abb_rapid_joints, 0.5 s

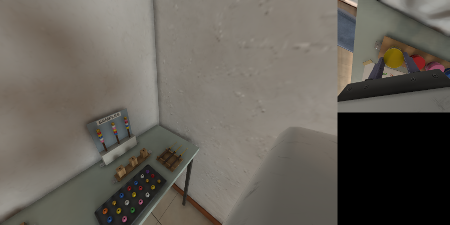R joints -86 95 86 50 89 95 170, 571 597 63, 2 1 -100, 72 -69 0, 52. Torso joints 538. Base. Camera 241 -56 552, 67 -54 -51, -62 -78 0
MoveAbsJ [-86.4,94.6,86.0,50.4,89.0,94.8,169.8], vmax, fine, tool0;
g_MoveTo 51.9;
Set_torso [538.2];
Set_base [0.0,0.0,0.0];

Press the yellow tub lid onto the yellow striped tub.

MoveAbsJ [-86.5,94.3,86.3,50.8,89.4,94.2,169.6], vmax, fine, tool0;
g_MoveTo 42.0;
Set_base [-0.1,0.2,0.0];
